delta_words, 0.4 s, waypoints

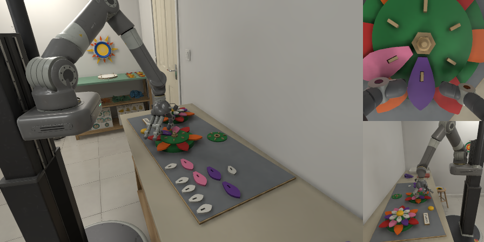R -107 499 1025, 8 99 -10, -54 -4 -84, 46, tips 0 -36 158, 30 124 158, 0 33 160, -30 124 157. Base. Camera 563, -1 39 92, 100 3 0

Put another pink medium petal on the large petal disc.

R right 22 up 29 near 46 tipaway 2 cw 5 tipleft 2 close 1t500501500i500500499m500501500r500500500 B500500500
